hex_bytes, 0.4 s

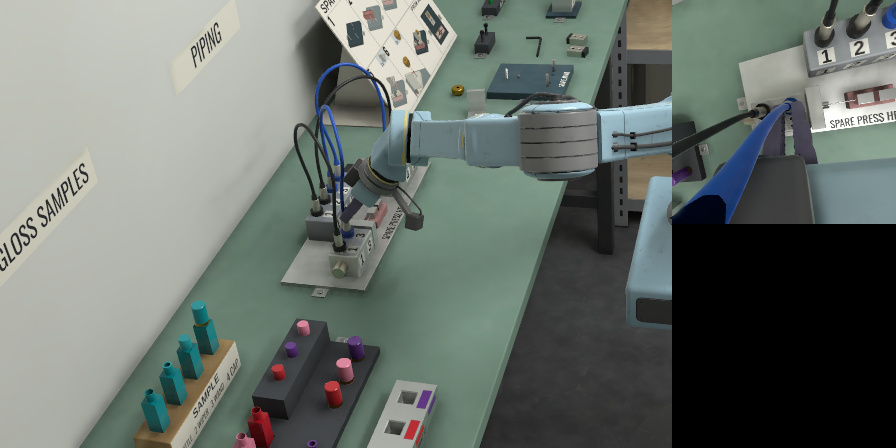R -130 1004 1550, -61 77 20, 35 4 93, 8. Base. Camera 1901, -8 55 83, 99 15 0

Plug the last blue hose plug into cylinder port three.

7A080087C800800800FFF800800800
